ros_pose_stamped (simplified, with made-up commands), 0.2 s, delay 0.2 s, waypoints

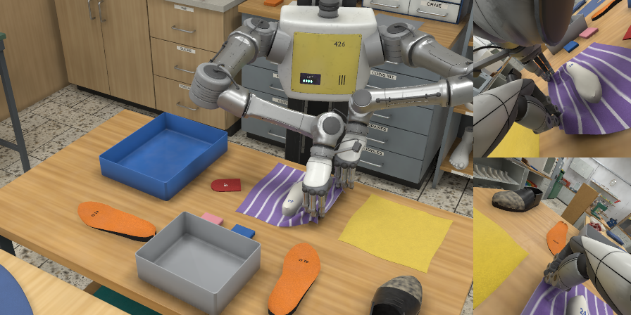R 658 -15 41, 6 5 -100, 95 -31 4, 0, tips 17 44 135, 24 54 136, 5 55 136, -11 51 132. L 521 54 41, 6 4 -100, -95 31 -5, 0, tips 17 -43 135, 27 -55 136, 6 -47 133, -11 -51 132. Base. Camera 1933 -123 1051, -83 -8 -55, -9 100 0
right_pose: {position: {x: 0.6578, y: -0.0154, z: 0.0410}, orientation: {x: -0.807, y: -0.589, z: -0.036, w: 0.001}}
right_gripper: {position: 0.0000}
right_thumb: {thumb_x: 0.0174, thumb_y: 0.0437, thumb_z: 0.1345}
right_index: {index_x: 0.0242, index_y: 0.0539, index_z: 0.1356}
right_middle: {middle_x: 0.0055, middle_y: 0.0545, middle_z: 0.1362}
right_ring: {ring_x: -0.0110, ring_y: 0.0513, ring_z: 0.1315}
left_pose: {position: {x: 0.5211, y: 0.0536, z: 0.0413}, orientation: {x: -0.585, y: 0.810, z: -0.003, w: 0.035}}
left_gripper: {position: 0.0000}
left_thumb: {thumb_x: 0.0173, thumb_y: -0.0434, thumb_z: 0.1346}
left_index: {index_x: 0.0270, index_y: -0.0548, index_z: 0.1360}
left_middle: {middle_x: 0.0061, middle_y: -0.0473, middle_z: 0.1333}
left_ring: {ring_x: -0.0111, ring_y: -0.0513, ring_z: 0.1316}
base: {forward: 0.0000, left: 0.0000, turn_left: 0.000}

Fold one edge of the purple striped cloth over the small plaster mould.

right_pose: {position: {x: 0.6587, y: -0.0254, z: 0.0510}, orientation: {x: -0.807, y: -0.590, z: -0.034, w: -0.002}}
right_thumb: {thumb_x: 0.0202, thumb_y: 0.0657, thumb_z: 0.1257}
right_index: {index_x: 0.0214, index_y: 0.0402, index_z: 0.1298}
right_middle: {middle_x: 0.0055, middle_y: 0.0467, middle_z: 0.1324}
right_ring: {ring_x: -0.0111, ring_y: 0.0508, ring_z: 0.1314}
left_pose: {position: {x: 0.5120, y: 0.0427, z: 0.0513}, orientation: {x: -0.585, y: 0.810, z: -0.003, w: 0.035}}
left_thumb: {thumb_x: 0.0195, thumb_y: -0.0660, thumb_z: 0.1251}
left_index: {index_x: 0.0211, index_y: -0.0400, index_z: 0.1293}
left_middle: {middle_x: 0.0056, middle_y: -0.0443, middle_z: 0.1313}
left_ring: {ring_x: -0.0111, ring_y: -0.0512, ring_z: 0.1316}
base: {forward: 0.0000, left: -0.0004, turn_left: 0.000}
